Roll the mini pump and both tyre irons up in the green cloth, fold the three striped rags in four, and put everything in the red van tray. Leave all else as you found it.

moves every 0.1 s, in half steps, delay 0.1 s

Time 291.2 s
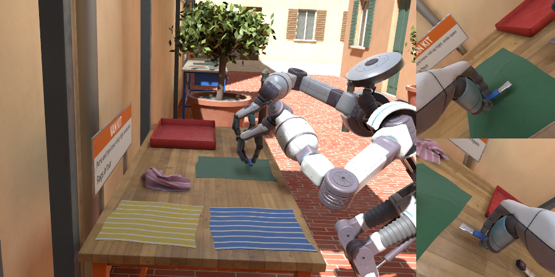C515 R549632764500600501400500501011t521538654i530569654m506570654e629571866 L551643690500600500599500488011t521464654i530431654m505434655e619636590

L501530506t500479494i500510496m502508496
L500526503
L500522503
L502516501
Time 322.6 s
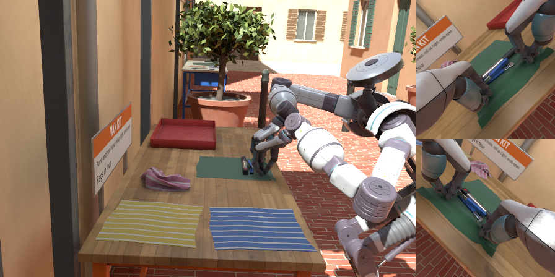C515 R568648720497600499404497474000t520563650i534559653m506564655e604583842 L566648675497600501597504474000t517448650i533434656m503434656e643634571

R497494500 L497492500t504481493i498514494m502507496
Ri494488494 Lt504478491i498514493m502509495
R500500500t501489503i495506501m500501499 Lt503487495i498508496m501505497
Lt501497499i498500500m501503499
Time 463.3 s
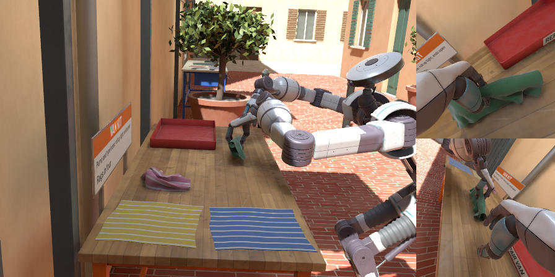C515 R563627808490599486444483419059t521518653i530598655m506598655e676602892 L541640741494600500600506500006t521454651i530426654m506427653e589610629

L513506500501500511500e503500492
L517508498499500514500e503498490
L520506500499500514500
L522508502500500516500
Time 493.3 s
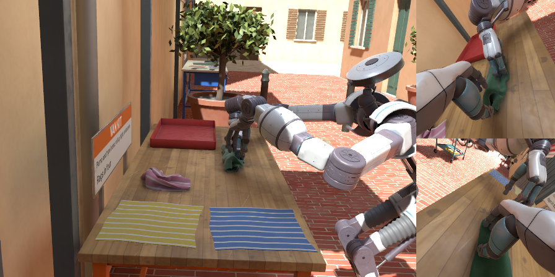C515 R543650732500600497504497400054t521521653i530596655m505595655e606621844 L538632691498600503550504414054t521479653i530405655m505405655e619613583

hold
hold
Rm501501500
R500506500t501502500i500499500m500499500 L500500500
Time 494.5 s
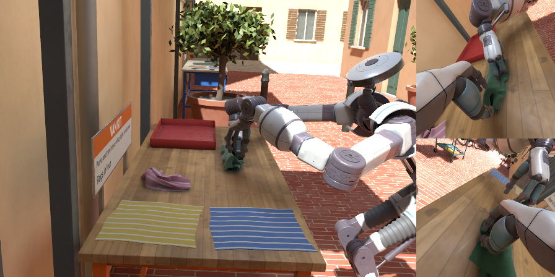C515 R543651731500600497504497400014t523545650i530577652m506583653e606620843 L538632691498600503550504414054t521479653i530405655m505405655e619614583

R500502497t499492503i500504502m500501502
R498502496t499489503i500505502
R498504496t499489503i500505502m500501501
R500506497i500502501m500499500
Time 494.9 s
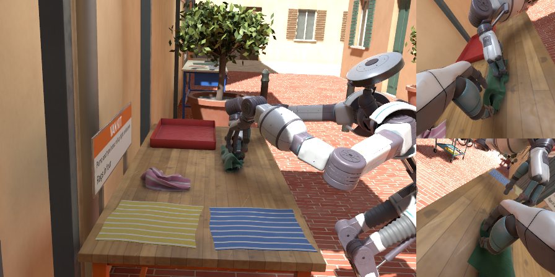C515 R543650730500600497504497400024t522539652i530582655m506584655e605620843 L538632690498600503550504414054t521479653i530405655m505405655e619614583

R500506497t499492502
R500508497t499497501i500498500m500497500
R500508497t500502500i500496499m500499500
Rt500507498i500493498m500498499
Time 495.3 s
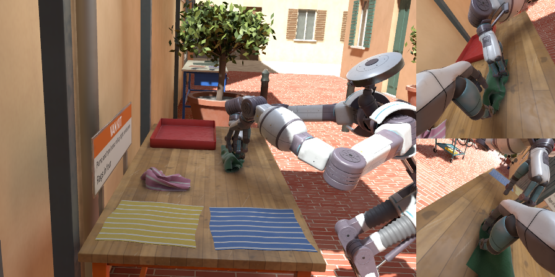C515 R543650729500600498504498400024t522537653i530581655m506582655e605620842 L538632691498600503550504414054t521479653i530405655m505405655e619614583

Rt501509498i500493498m500497499
Rt500507498i500496499m500498499
Rt500503500i500499500
Ri500501500
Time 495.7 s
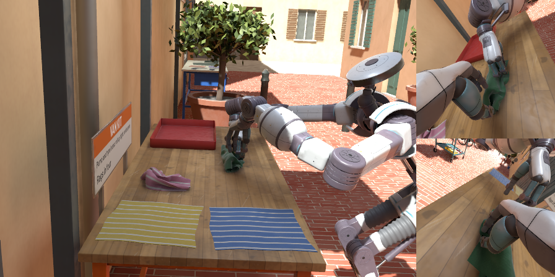C515 R543651729500600498504498400014t522543652i530575653m506579653e605620842 L538632691498600503550504414054t521479653i530405655m505405655e619614583

Rt500499501i500502501m500501501
Rt500498501
Rt500501500i500499500m500499500
Rt500505499i500496499m500497499
Rt501511497i500492498m500495499
Rt502517494i500489497m500494498
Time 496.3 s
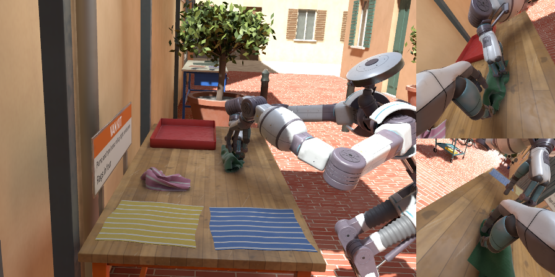C515 R543651729500600498504498400007t522547651i530572653m506577653e605620842 L538632691498600503550504414054t521479653i530405655m505405655e619614583

Rt502517494i500489496m500494498
Rt501513495i500491497m500495498
Rm500496499
Rt502511496i499490497m500497500
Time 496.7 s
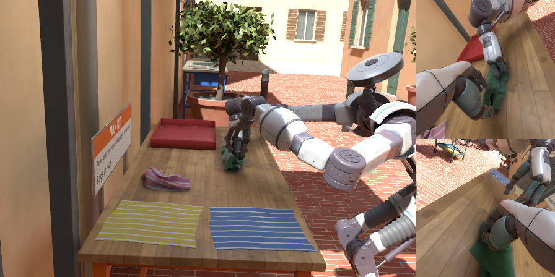C515 R543651729500600497504497400000t521556648i530568652m506571651e605620842 L538632691498600503550504414054t521479653i530405655m505405655e619614583

Rm500497500
Rt503512496i499489496m500497499
Ri500488496m500496499
Rt503513495
Rm501495499
Rt503514494i499487495
hold
Rt503515494m500495498
hold
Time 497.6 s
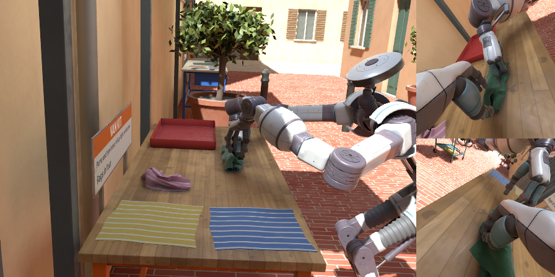C515 R543651729500600497504497400000t521556649i531567653m506569653e605620842 L538632691498600503550504414054t521479653i530405655m505405655e619614583

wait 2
R500504500i499487495m500494498
R500502500
R500498500t503516494
R500492500i498486494
R500488500
R500486500t503517493m501494497
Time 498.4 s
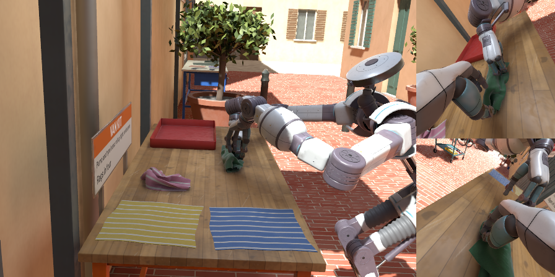C515 R543649729500600497504497400000t521556650i530567654m505569653e605620842 L538632691498600503550504414054t521479653i530405655m505405655e619614583

R500484500
R498482499i500485494
R497480498
R497478498
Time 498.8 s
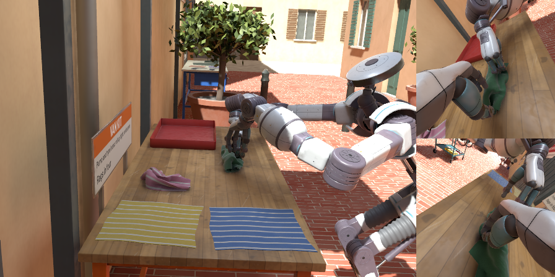C515 R542645729500600497504497400000t521556650i530567654m506569653e604618842 L538632691498600503550504414054t521479653i530405655m505405655e619614583

R494476498m500493497
R490474497e494480495
R490476497
R491482498
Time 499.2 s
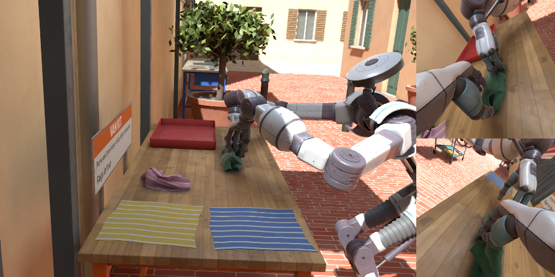C515 R541640728500600497504497400000t521556650i530567654m505569653e603614840 L538632691498600503550504414054t521479653i530405655m505405655e619613583

R496492499
hold
hold
R496492499 L501498498
R490484497 L502496497
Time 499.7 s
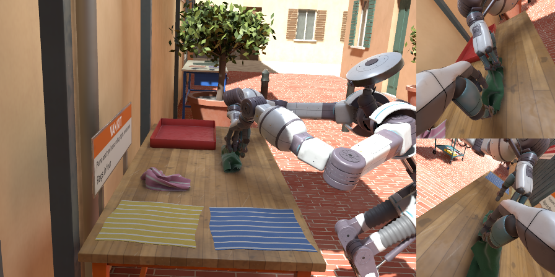C515 R540639728500600497504497400000t521556650i530567654m505569653e602614839 L538632691498600503550504414054t521479653i530405655m505405655e619613583

R484476495 L502492494
R478472493 L502490494
R472470493 L505488494
R469472494 L505488494
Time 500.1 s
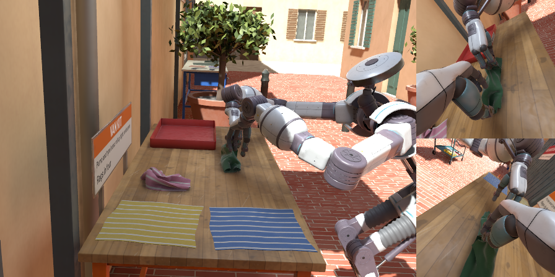C515 R536633727500600497504497400000t521556650i530567654m505569653e599611835 L539631689498600503550504414054t521479653i530405655m505405655e620613582

R471474492500502500500 L503488492
R468478492499504502500 L503488492
R466480491499506502500 L505488494
R465480493502510501500e489478481 L504490495
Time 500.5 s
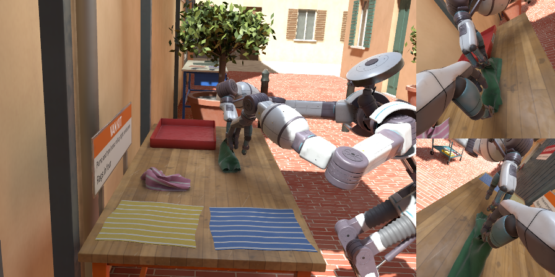C515 R529628725500600496502496400000t521556650i530567654m505569653e596608830 L540628688498600503550504414054t521479653i530405655m505405655e621612582

R463482492502510501500e489476481 L502490494
R463484492500510500500 L503488492
R462492493500510500500 L503488492
R459494493500510503500 L504488495
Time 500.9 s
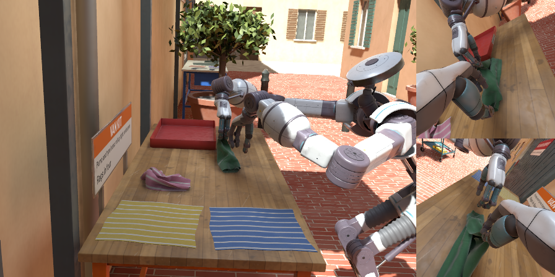C515 R521624723500600497494497400000t521556650i530567654m505569653e593604825 L541626687498600503550504414054t521479653i530405655m505405655e621611581

R459498493500510503500 L505490494
R460502496499510502500 L505490494
R461504495500508500500 L503488492
R461508497500508500500e490494477 L502488494
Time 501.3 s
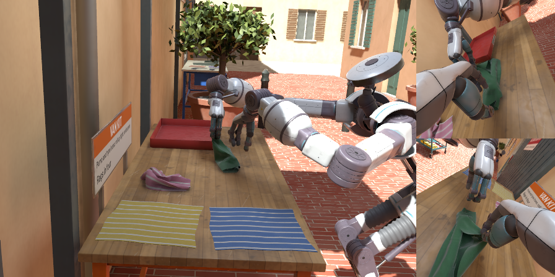C515 R512624722500600497487497401000t521556650i530567654m505569653e591604820 L541623685498600503550504414054t521479653i530405655m505405655e622610580

R467508497500506503500e494492485 L504492495
R478506498500504503500 L502494497
R490504500
L500498500
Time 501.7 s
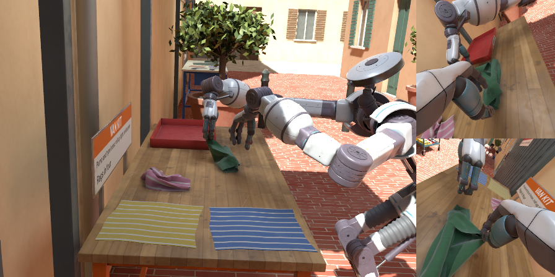C515 R506625722499600497484497401000t521556650i530567654m505569653e590603817 L542621684498600503550504414054t521479653i530405655m505405655e623609580

hold
hold
hold
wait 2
R490500503
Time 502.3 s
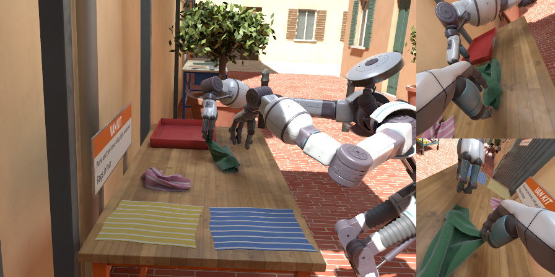C515 R506625722499600497484497401000t521556650i530567654m505569653e590603817 L542621684498600503550504414054t521479653i530405655m505405655e623609580

R479500504
R468504505
R459508506
R458512508
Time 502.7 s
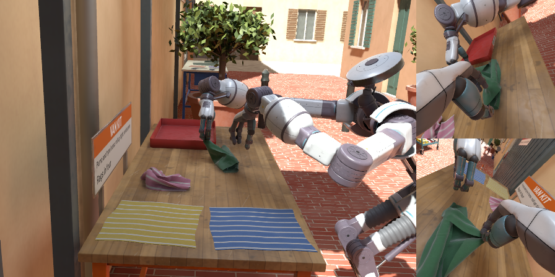C515 R500626723499600497484497401000t521556650i530567654m505569653e588602812 L542621684498600503550504414054t521479653i530405655m505405655e623609580

R461514507
R464516507
R465520506
R469526504
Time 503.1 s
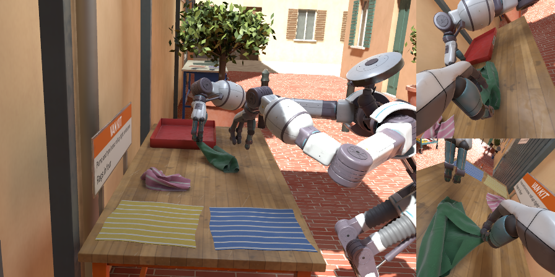C515 R492629724499600497484497401000t521556650i530567654m505569653e586603805 L542621684498600503550504414054t521479653i530405655m505405655e623609580

R471530505e493502474
R471534505e494500475
R472536506
R475538503
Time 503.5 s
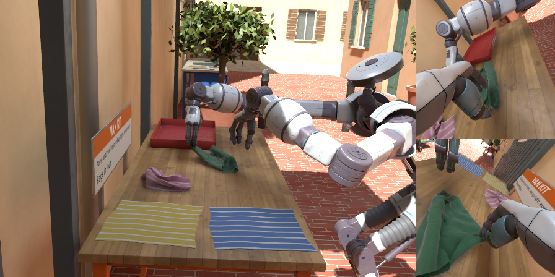C515 R485636726499600497484497401000t521556650i530567654m505568653e585603799 L542621684498600503550504414054t521479653i530405655m505405655e623609580

R476536504
R476536504
R478536503
R483530502
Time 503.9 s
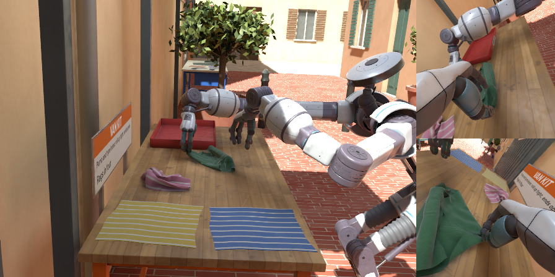C515 R480644726499600497484497401000t521556650i530567654m505568653e584606792 L542621684498600503550504414054t521479653i530405655m505405655e623609580

R489520501
R493510502
hold
hold
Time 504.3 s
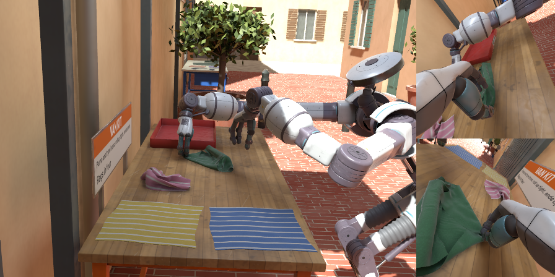C515 R478648727499600497484497401000t521556650i530567654m505568653e583606790 L542621684498600503550504414054t521479653i530405655m505405655e623609580

hold
hold
hold
Rt503515494i499487495m501494498 L495500503
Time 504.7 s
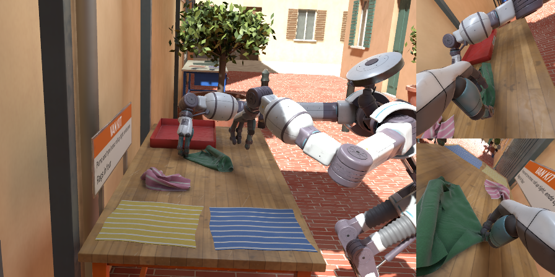C515 R478648727499600497484497401000t521556650i530567654m505568653e583606790 L542621684498600503550504414054t521479653i530405655m505405655e623609580

Rt502504498i499493497m501498499 L489502507
R500498500t501490502i499504500m500504500 L483502515e486494512
Rt500489503i499504501m500503501 L477504520
R500498500t500487503i500506501m500506501 L473504522
